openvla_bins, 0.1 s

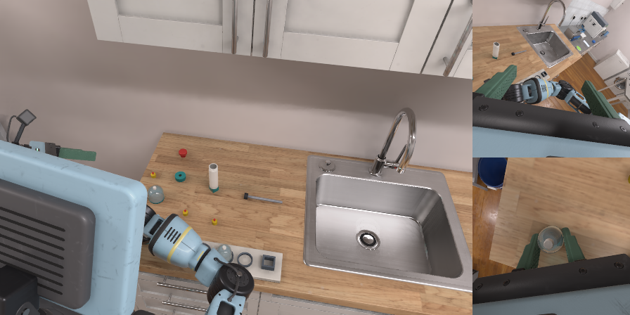R -294 251 1169, -15 43 89, 94 -22 26, 37. L -302 19 768, 85 10 51, 44 37 -82, 110. Base. Camera 1040, 2 -71 -70

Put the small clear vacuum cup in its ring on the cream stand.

136 122 118 128 127 127 67 128 128 128 128 128 128 255 128 128 128
